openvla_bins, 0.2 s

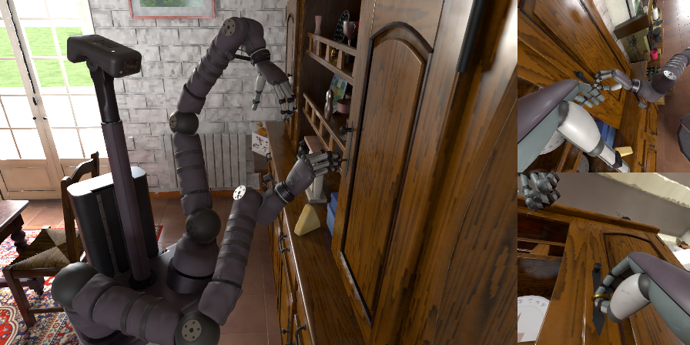R 211 -37 947, 92 -28 26, 2 -65 -76, 2, tips 12 33 139, 18 47 140, 0 54 142, -12 41 135, -27 46 121. L 32 -190 1038, 0 90 44, -68 -32 65, 114, tips 15 24 137, 21 -109 141, 4 -109 141, -13 -110 136, -28 -111 118. Camera 1807, 0 -90 -44

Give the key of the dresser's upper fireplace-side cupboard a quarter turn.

127 128 128 128 129 128 0 121 108 139 130 137 133 126 140 136 128 128 128 128 128 128 128 128 128 128 128 128 255 128 128 128 128 128 128 128 128 128 128 128 128 128 128 128
